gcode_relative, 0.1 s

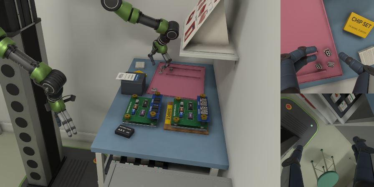R 147 -205 783, 26 -13 -96, 70 -65 28, 126, tips 0 -75 146, 12 74 147, -12 74 147. L 501 342 859, 1 0 -100, -89 46 -1, 53, tips 0 37 136, 12 -33 135, -12 -33 134. Base. Camera 600 -1062 1503, -13 85 -51, 99 15 2

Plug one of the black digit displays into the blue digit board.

T2 G91 G1 X-0.7 Y-9.9 Z2.0 A-0.2 B-0.2 C9.7 S35.0
T2 M100 (thumb) 0.0 -3.7 -0.1
T2 M100 (index) 0.0 3.8 -0.1
T2 M100 (middle) 0.0 3.5 -0.4
